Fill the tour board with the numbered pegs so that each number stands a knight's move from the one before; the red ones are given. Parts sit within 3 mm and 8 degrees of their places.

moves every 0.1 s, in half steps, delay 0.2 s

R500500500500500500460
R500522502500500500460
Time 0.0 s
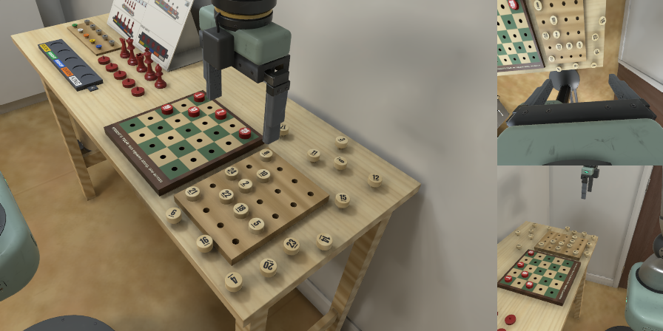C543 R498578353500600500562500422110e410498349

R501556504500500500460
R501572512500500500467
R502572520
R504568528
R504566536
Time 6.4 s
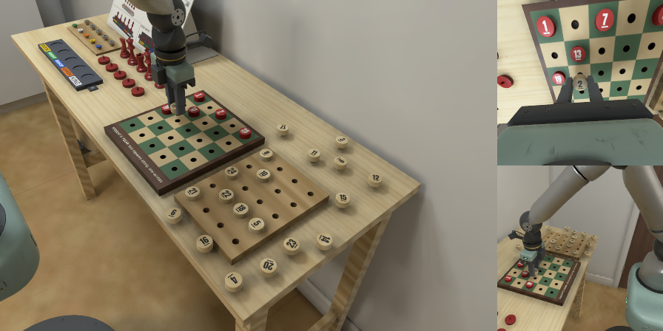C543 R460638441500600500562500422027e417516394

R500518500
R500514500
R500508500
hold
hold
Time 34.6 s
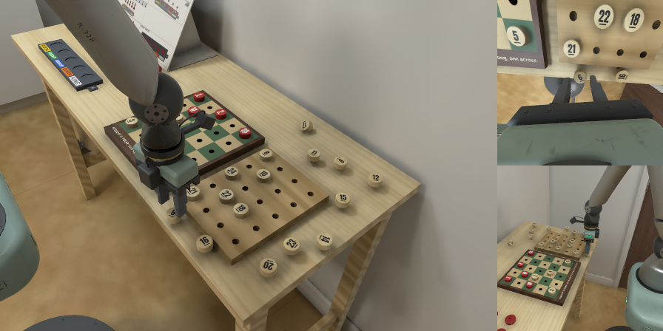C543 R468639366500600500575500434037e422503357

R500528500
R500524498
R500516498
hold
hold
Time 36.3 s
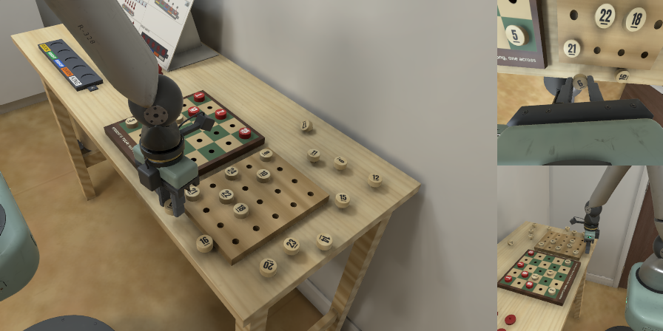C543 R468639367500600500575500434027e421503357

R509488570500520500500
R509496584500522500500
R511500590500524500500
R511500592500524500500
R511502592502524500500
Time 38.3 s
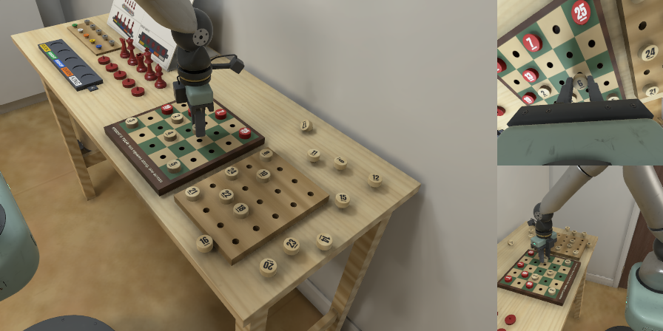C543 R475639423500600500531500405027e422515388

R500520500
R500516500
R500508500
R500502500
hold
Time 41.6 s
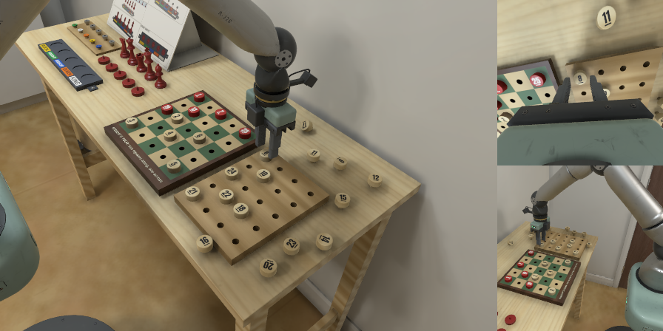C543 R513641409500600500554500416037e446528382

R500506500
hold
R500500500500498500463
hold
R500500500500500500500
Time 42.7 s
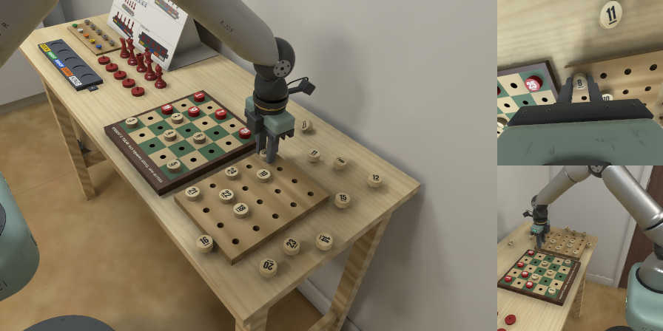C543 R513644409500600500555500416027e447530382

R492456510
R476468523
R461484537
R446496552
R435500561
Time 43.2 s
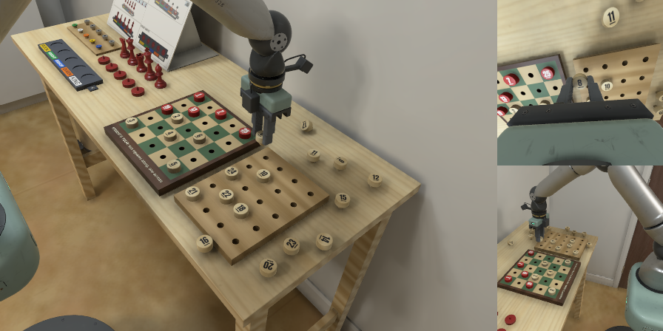C543 R509633413500600500555500416027e442524381

R432500565
R430500568
R429500568
R430500566
R430500566
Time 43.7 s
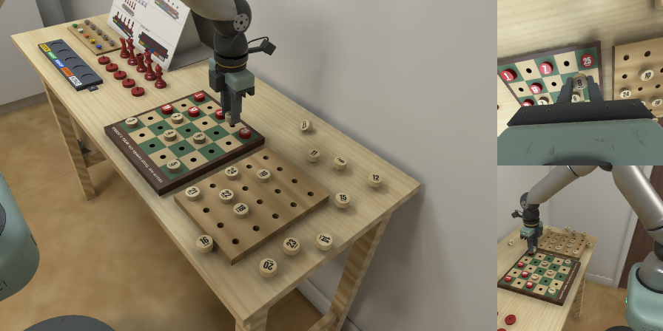C543 R491633430500600500555500416027e432521388

R430500568
R430502568
R432506565
R440512556e468510531
R452514545
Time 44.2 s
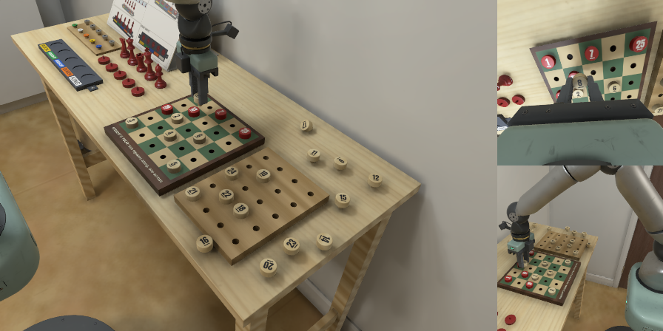C543 R472633449500600500555500416027e422520396

R470514531
R483510518
R491506508
R498502500500502500500
hold
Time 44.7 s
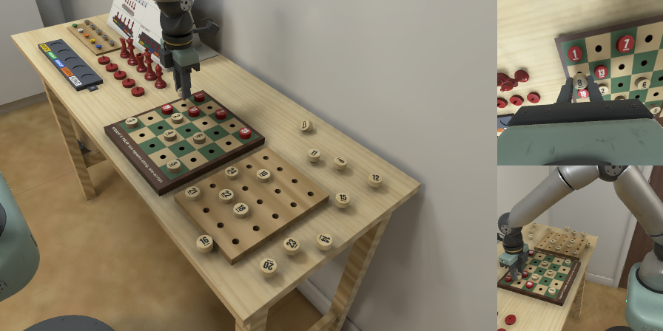C543 R462636458500600500555500416027e417523402

R500500500
R498502500
R498514500
R500528498
R500530498
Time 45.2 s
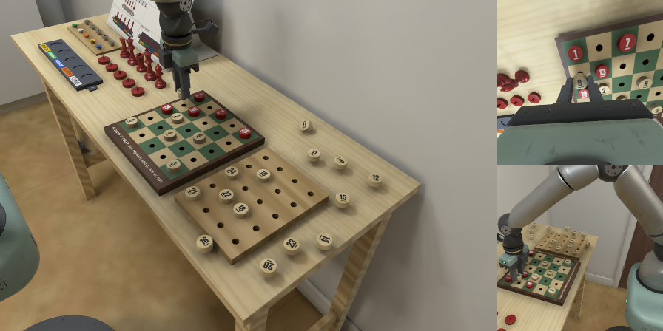C543 R462637458500600500554500416027e416523403

R500524500
R500518500
R500516500
hold
hold
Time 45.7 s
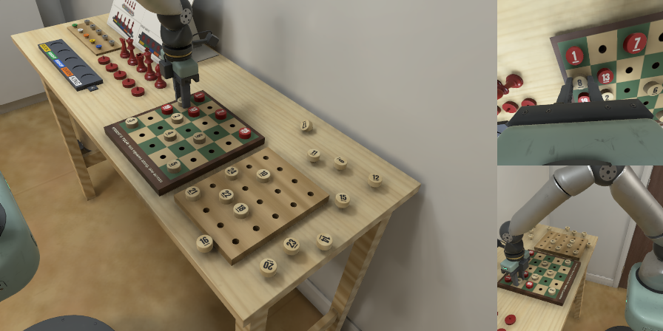C543 R462644458500600500554500416027e418526405

R500502500500500500510
hold
hold
hold
R500496502
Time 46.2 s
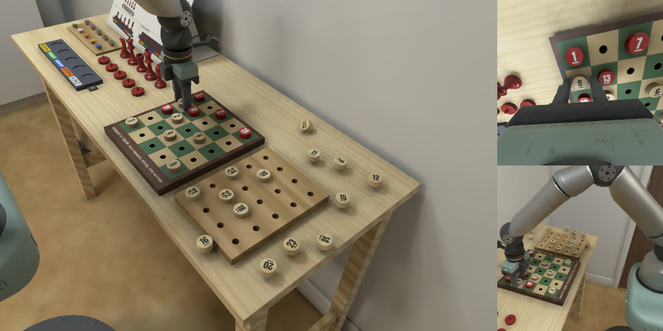C543 R462645458500600500554500416037e418527405

R500484502
R502470500
R505466495
R512468491500502500500
R533474483500506500500
R553484470500510498500
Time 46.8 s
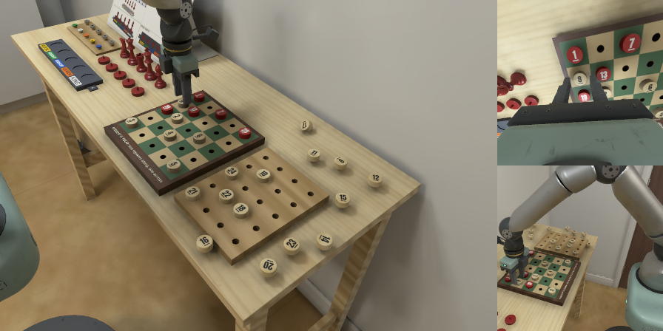C543 R462639458500600500554500416037e417524403

R575494458500516498500
R590498450502518498500
R597500447501518496500
R597500445499520496500
R597500447500520498500
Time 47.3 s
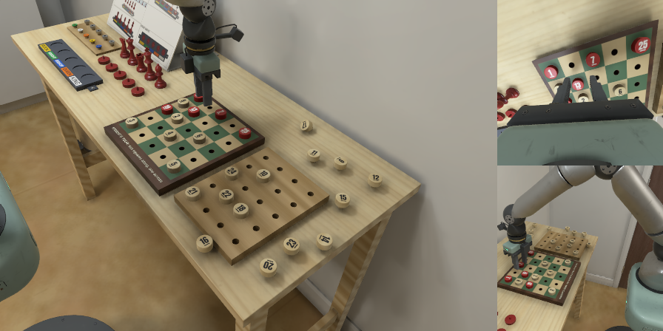C543 R479635449502600500544499410037e424524399

R597500445502520498500
R597500445501520496500
R595500447501518496500
R597502447501518496500
R599500444501520496500
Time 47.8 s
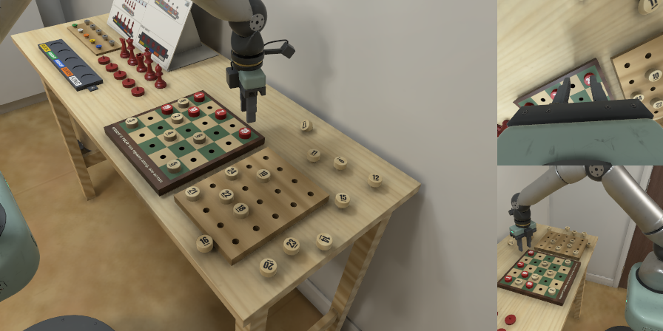C543 R506635433505600500526499403037e436529394

R597500445501520496500
R595500447501518496500
R597500447501518496500
R595502447501520496500
R582510454502516498500
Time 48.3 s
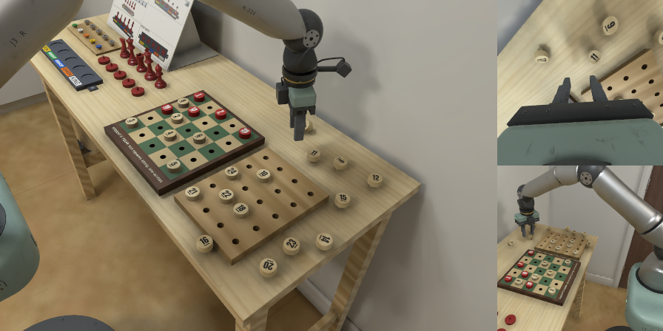C543 R533635418508600499508499400037e451540389

R564516464502512498500
R544518476502510498500
R526514486
R511508494
hold
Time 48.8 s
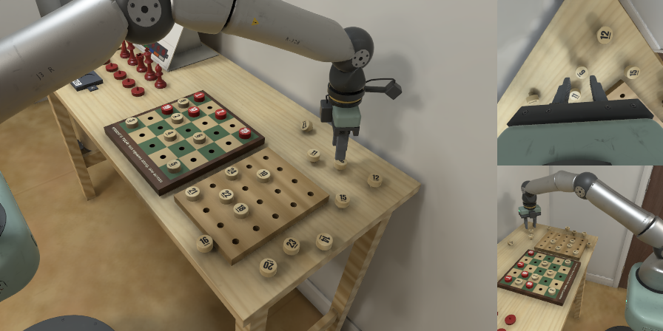C543 R553638406510600499494500400037e463555383

hold
hold
R500512500
R500526500
R500530500500502500500
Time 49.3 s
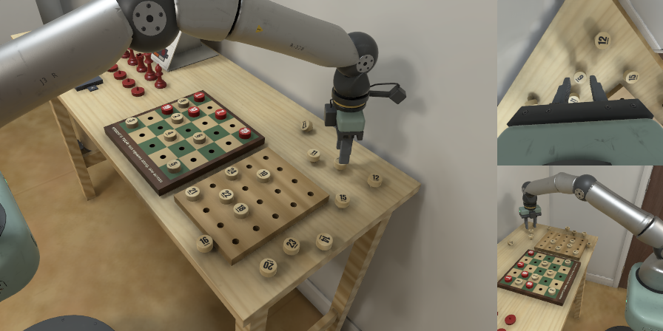C543 R554639406510599499493500400037e464557382

R500524500
R500516500
hold
hold
R500500500500500500463
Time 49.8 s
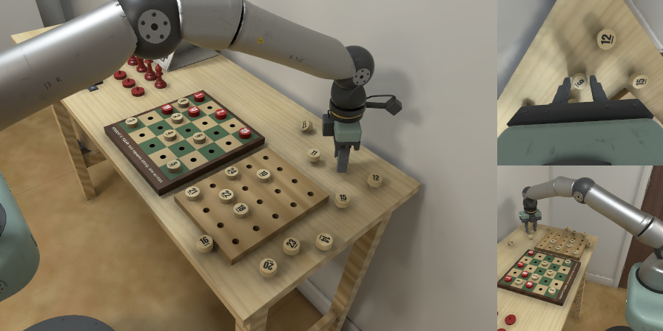C543 R554646406510599499492500400037e465560383

hold
hold
hold
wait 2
R500480500
R500460500
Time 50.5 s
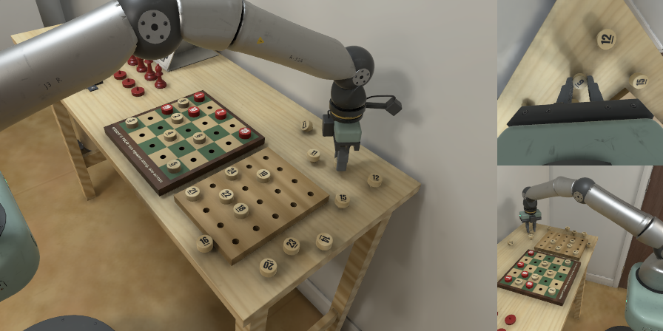C543 R554646406510599499492500400027e465560383

R494452501500496500500
R487454505500492500500
R467462509498486500500
R448474513498476502500
R426488520498466502500
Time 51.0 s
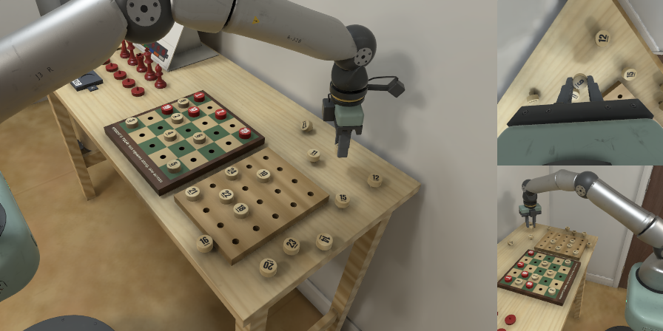C543 R552635406511599500497500400027e463553382

R411496523498460502500
R402498529499456504500e444432508
R401500527499454504500
R401500527498456502500
R403500525500456502500
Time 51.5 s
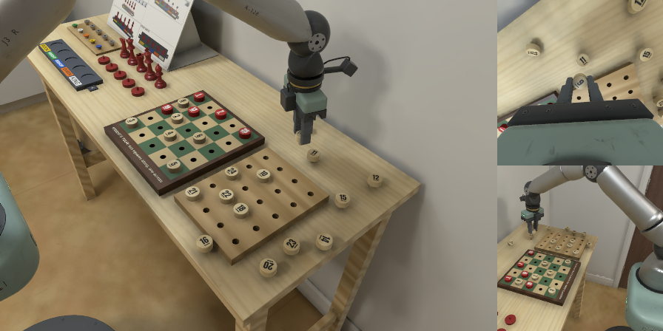C543 R529633413508600502533499405027e450535384

R403500525500456502500
R405500524500456502500
R403498526500456502500
R403500526500456502500
R403500526500456502500
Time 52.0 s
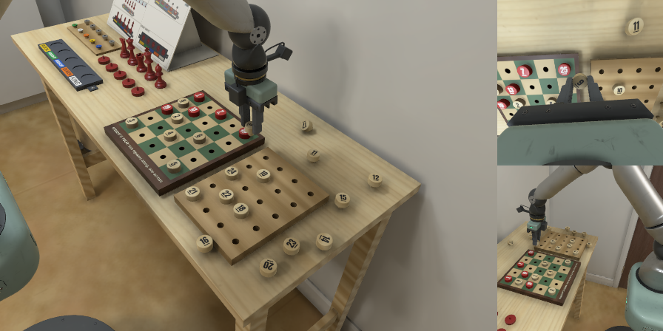C543 R502633420506600505569500428027e437521382

R403500526500454500500
R403500526502456500500
R403500526502456500500
R403502525502456500500
R405506524502456500500
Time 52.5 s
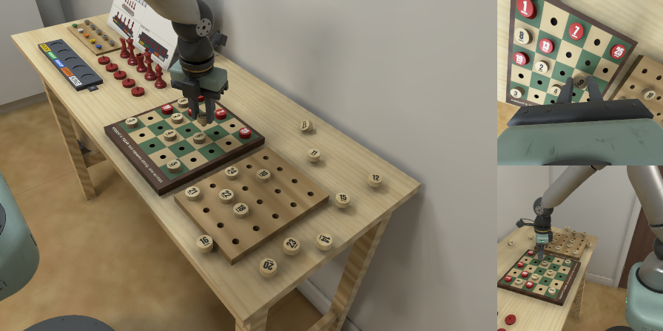C543 R475633427503600508593500464027e426512379

R417510522502462502500
R434514518502470502500
R456514513500480500500
R475512507500488500500
R490508502
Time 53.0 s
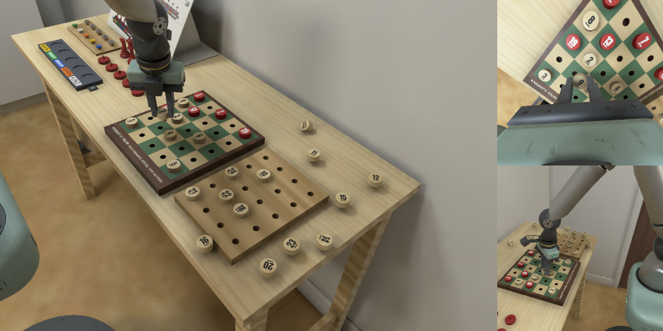C543 R453635433500599510600500499027e420508378

R498502500
hold
hold
R502514500
R502528500
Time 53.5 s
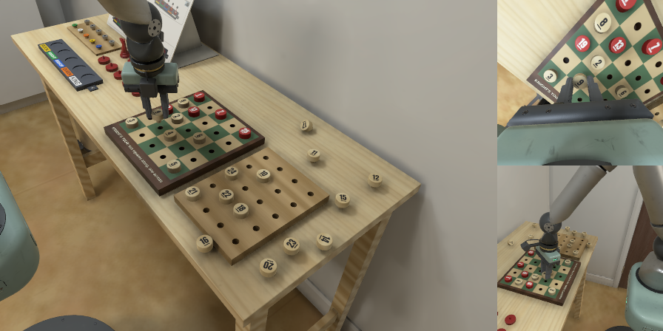C543 R451636434500599510600500502027e419509379

R500528500
R500522500
R500520500
R500518500
hold
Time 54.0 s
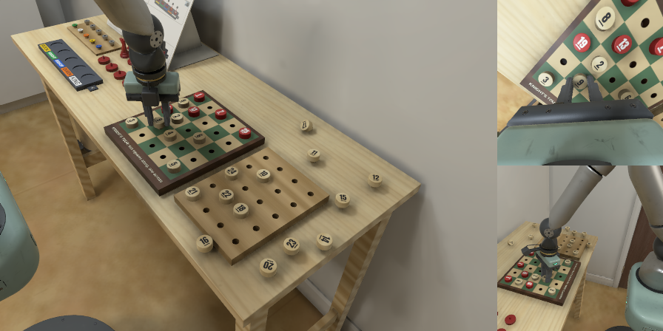C543 R451643434500599510600500502027e422511382

hold
hold
R500502500500500500510
hold
hold
hold
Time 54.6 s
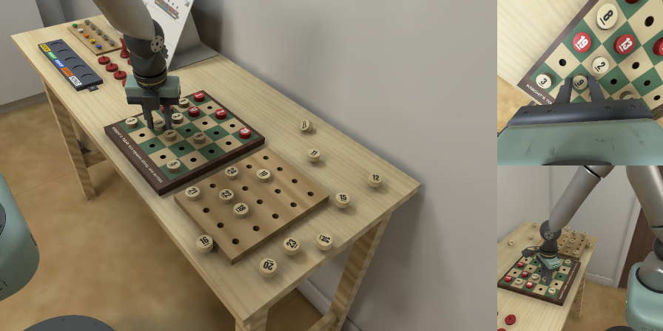C543 R451644434500599510600500502037e423512383

R500490500
R500476502
R502468500
R507466494500502500500
R519472486498508500500
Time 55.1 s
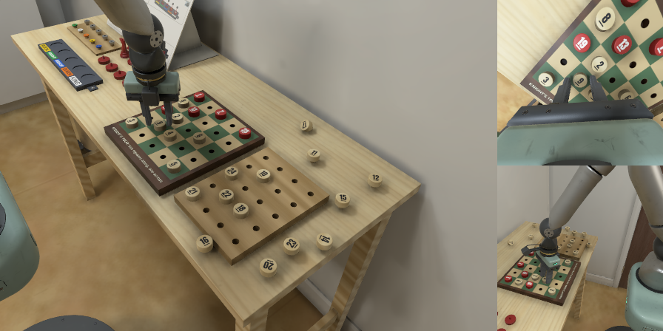C543 R451641434500599511600500502037e422511382

R536482476498514500500
R554490466498520502500
R570496453496528503500
R580500444495532503500
R582500444496532503500
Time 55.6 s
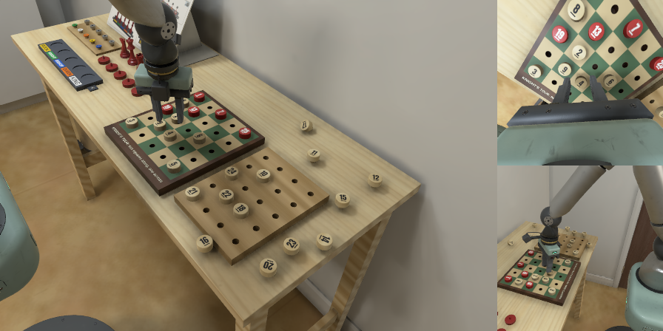C543 R461635427500600509599501489037e422509377

R584500443496532501500
R582502444494532501500
R582502444496532501500
R582500444496532501500
R582498444496532501500
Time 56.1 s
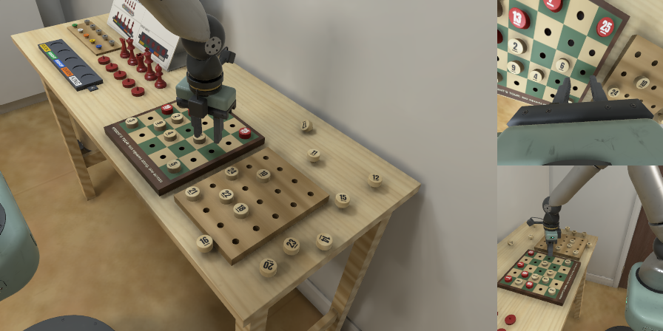C543 R484635412500600505591502459037e430512373

R582500444496534501500
R575502449496530499500
R563506458496524499500
R546510468498518500500
R530512479498512500500
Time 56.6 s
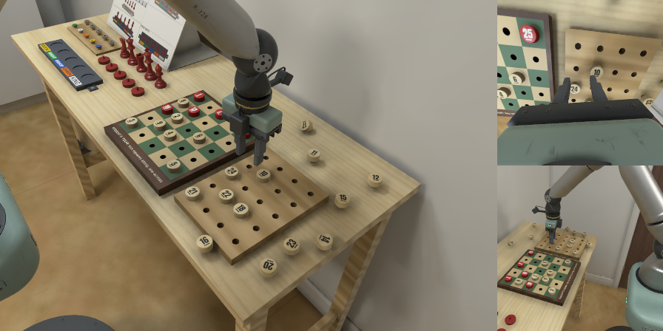C543 R505636397500600501575501433037e440518371

R514510491498506498500
R504506497500502498500
hold
R500500500
hold
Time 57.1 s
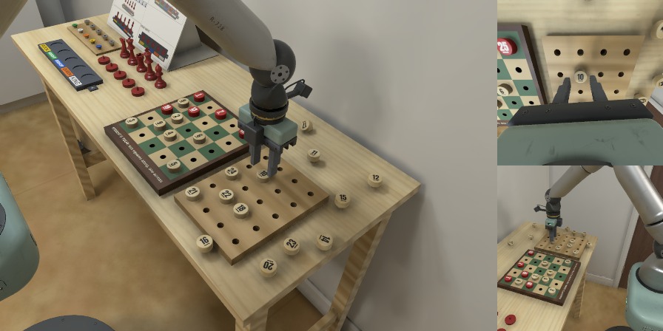C543 R511638392500600500569500427037e444521371

R500506500e500506508
R502520500
R502528502
R500526500
R498520500
hold
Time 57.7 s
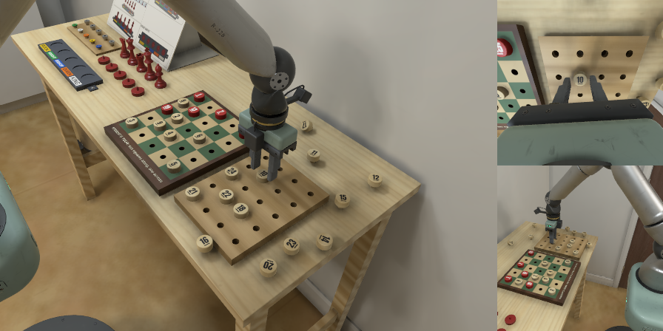C543 R511642392500600500569500428037e446524373

R502502500
R500500500500500500463
hold
hold
R500500500
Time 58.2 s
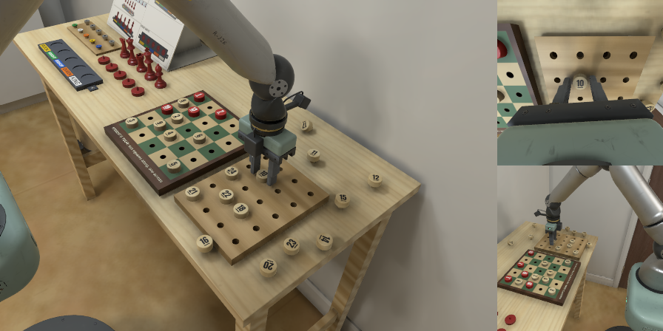C543 R511644392500600500569500428027e447525373

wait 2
R500480500
R500460500
R494452501
R486456503
R471470508
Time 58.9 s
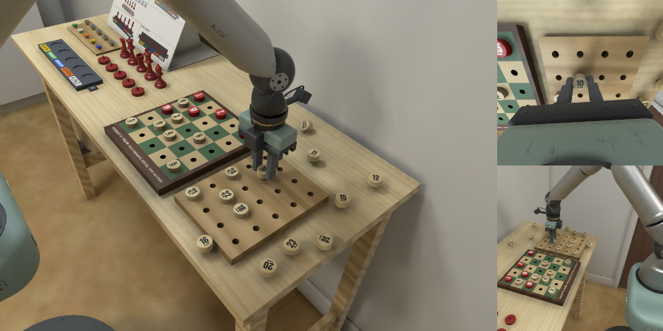C543 R511640392500600500569500428027e445523372

R454484514
R432494518
R417498522
R413500524
R413500524
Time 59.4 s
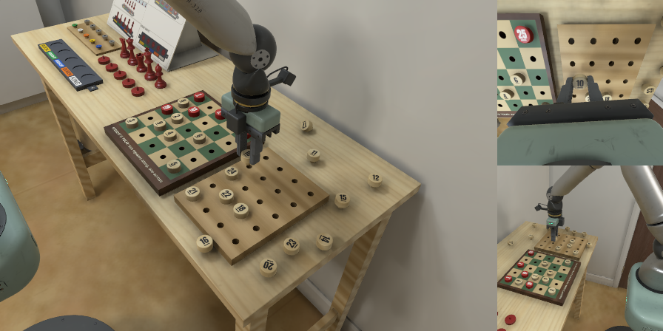C543 R500633395500600500569500428027e436515372

R413500522
R413500522
R413504524
R415506524
R424510520
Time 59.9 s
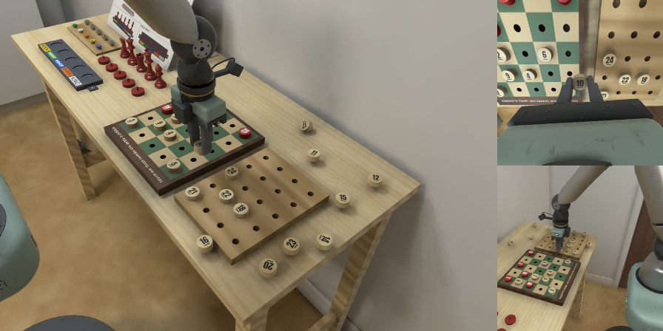C543 R476633402500600500569500428027e422508372

R440514515
R459514511
R477510505
R490506502
hold
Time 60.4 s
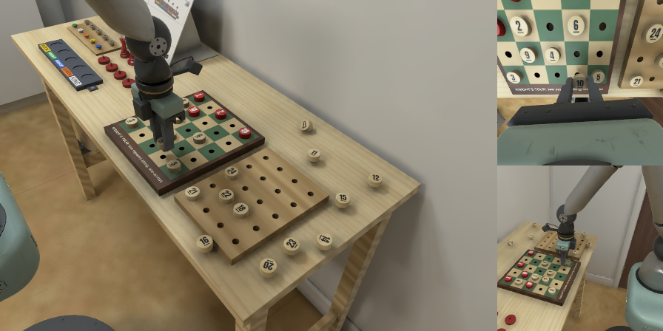C543 R458636407500600500569500428027e414505374

hold
hold
R500514502
R500528502
R500530500
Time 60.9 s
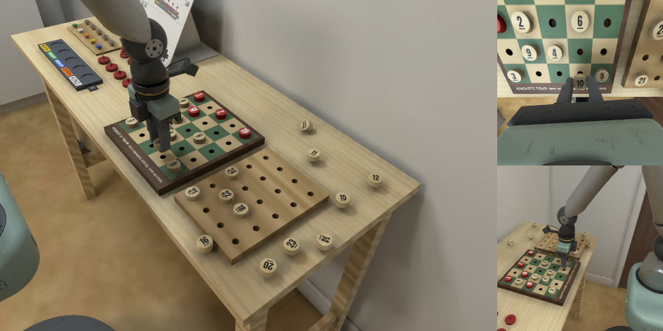C543 R456637408500600500569500428027e414505374

R500522498
R500518500
R500516500
hold
R500502500
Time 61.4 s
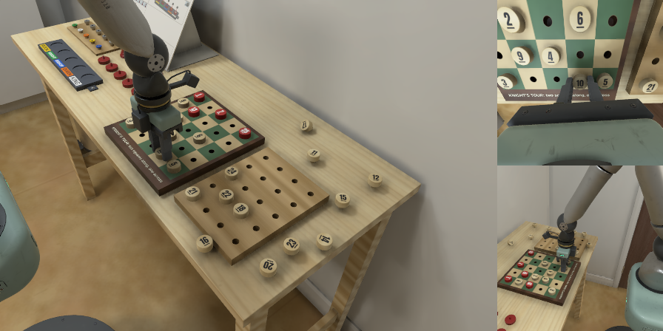C543 R456644408500600500569500428027e418508378

hold
hold
R500502500500500500510
hold
hold
hold
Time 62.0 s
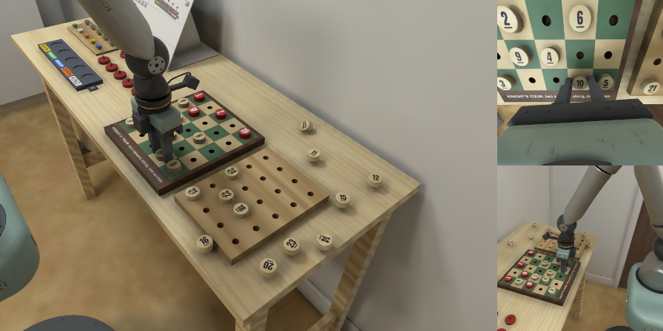C543 R456645408500600500569500428037e419509378

R500490500
R500476500
R502466500
R508466500
R523472501
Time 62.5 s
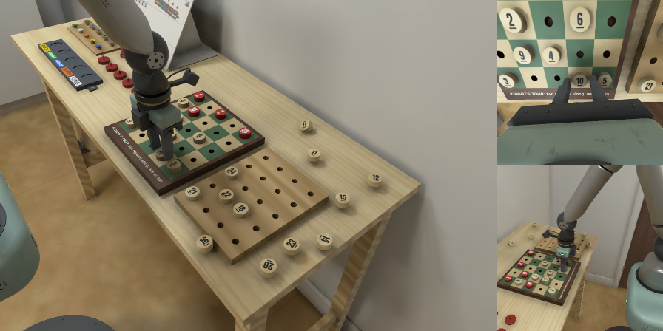C543 R456641408500600500569500428037e417508377

R544480503
R566490504
R585496505
R597500506
R599500506
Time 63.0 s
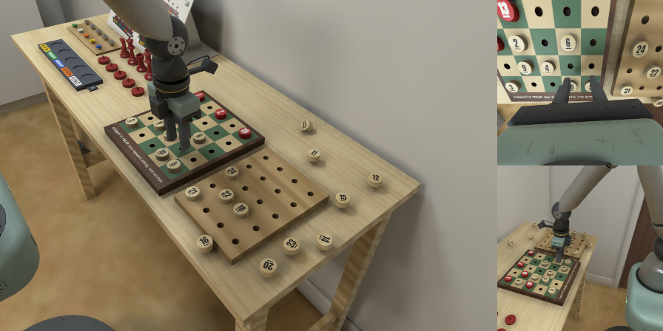C543 R468635408500600500569500428037e419507375

R599500506
R599500506
R599500506
R599500506
R597500506
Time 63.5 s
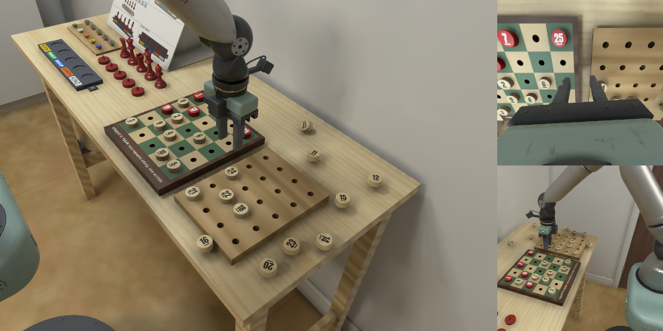C543 R496635410500600500569500428037e434516378

R597502506
R599502506
R599500506
R589506506
R577516504
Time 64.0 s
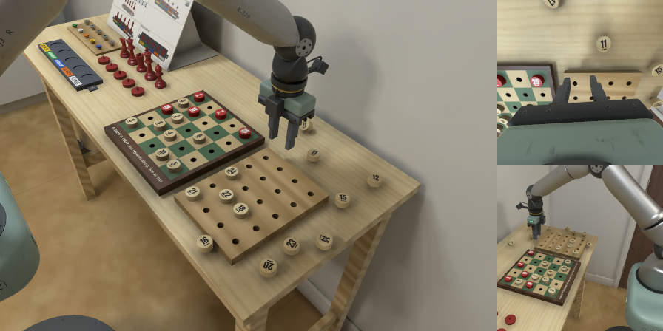C543 R524635411500600500569500428037e449531380

R556520505
R535516503
R517510503
R506504501
hold
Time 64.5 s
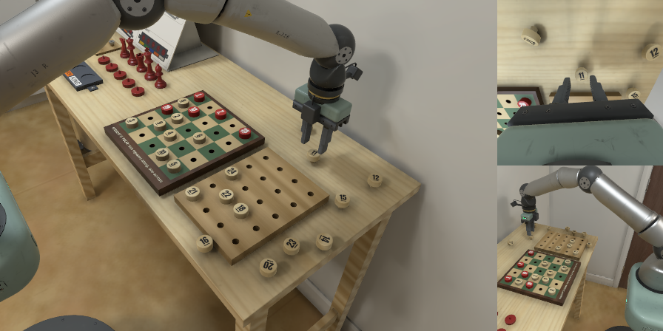C543 R540639412500600500569500428037e461548380

hold
R502514498
R502526498
R500528500
R498524500
R500516500
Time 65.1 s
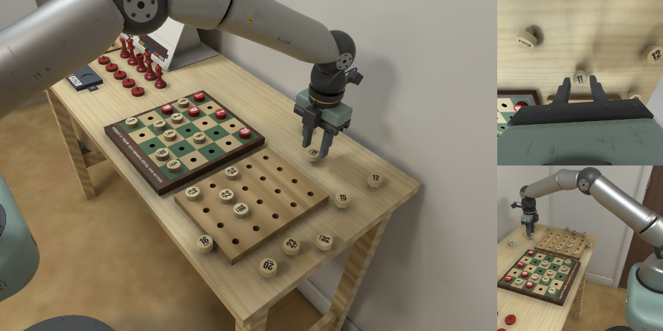C543 R540642412500600500569500428037e462550381

R500506500
R500500500
R500500500500500500463
hold
hold
